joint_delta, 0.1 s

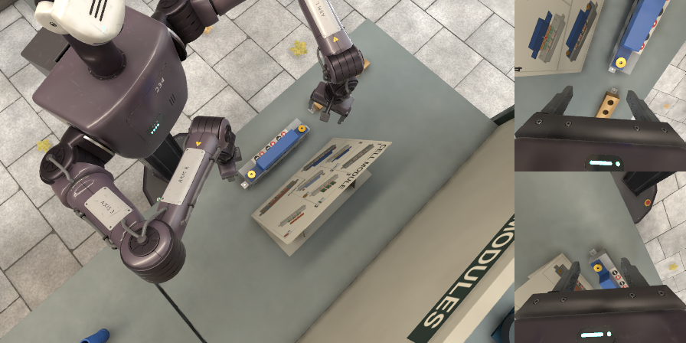R joints 111 13 -105 123 -71 11 156, 313 -1 1005, 0 0 -100, -70 72 0, 72. L joints 113 53 -122 97 -76 12 -140, 498 309 995, 0 0 -100, -100 2 0, 95. Torso joints 778. Base. Camera 520 -192 1976, -12 22 -97, 88 48 0

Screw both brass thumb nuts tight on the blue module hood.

R528503494518517521515529 L506497499485494507487505 T499 B500500500
